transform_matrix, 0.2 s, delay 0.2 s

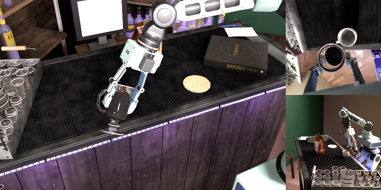R 437 333 104, -7 52 -85, -4 -85 -52, 65. Camera -202 554 687, 70 -33 -64, -43 -90 -1
matrix: 0.996 -0.041 -0.073 0.437 0.003 -0.852 0.524 0.333 -0.084 -0.523 -0.848 0.104; gripper: 0.065

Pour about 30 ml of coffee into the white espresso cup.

matrix: 0.996 -0.045 -0.078 0.436 0.005 -0.843 0.538 0.332 -0.090 -0.536 -0.839 0.101; gripper: 0.055
